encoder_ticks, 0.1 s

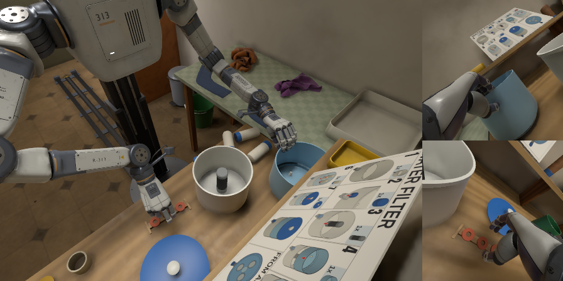R joints 71 39 -125 111 14 -68 118, 455 -174 63, 0 0 -100, 99 -17 0, 54, tips 15 12 124, 24 81 125, 6 82 126, -10 40 66, -21 39 60. L joints -1 29 -9 87 124 -13 -97, 594 277 127, 68 -24 -69, -65 24 -72, 13, tips 15 -32 124, 21 -61 125, 4 -59 126, -12 -61 121, -27 -68 109. Torso joints 849. Base. Camera 803 -268 781, -49 44 -75, 68 73 -2
2857,2493,631,3312,2202,1278,3392,54,15,12,124,24,81,125,6,82,126,-10,40,66,-21,39,60,2040,2383,1941,3033,3460,1896,946,13,15,-32,124,21,-61,125,4,-59,126,-12,-61,121,-27,-68,109,849,0,0,2048

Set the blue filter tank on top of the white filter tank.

2857,2493,631,3312,2202,1278,3392,54,15,13,124,24,82,125,6,82,126,-10,40,65,-21,39,60,2039,2383,1942,3033,3460,1895,945,7,15,-36,124,21,-61,125,4,-53,126,-12,-56,121,-27,-69,109,849,0,0,2048
